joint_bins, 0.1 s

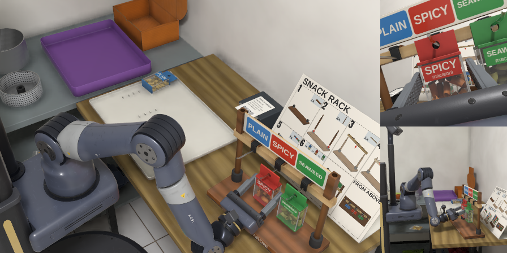R joints 75 69 82 -65 -100 -153, 393 -457 150, 94 -4 35, -4 -100 0, 75. Torso joints 451. Base. Camera -328 -943 1121, 50 55 -67, 74 -68 0

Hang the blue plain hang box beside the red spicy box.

133 126 131 124 125 128 175 128 128 128 128
